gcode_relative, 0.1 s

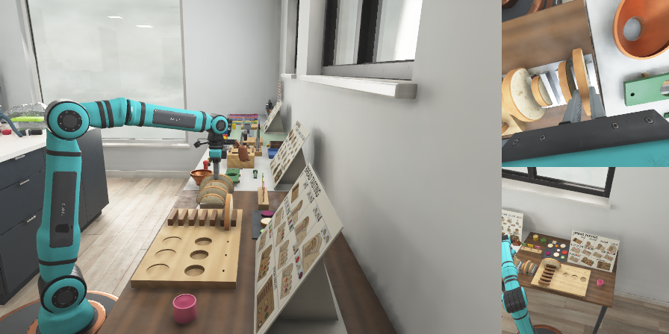R 675 163 83, 0 0 -100, 36 93 0, 15. Base. Camera 318 -1196 520, 34 90 -27, 94 -35 1

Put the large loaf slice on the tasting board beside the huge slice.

G91 G1 X0.4 Y-0.2 Z7.5 A0.0 B0.0 C0.0 S10.2
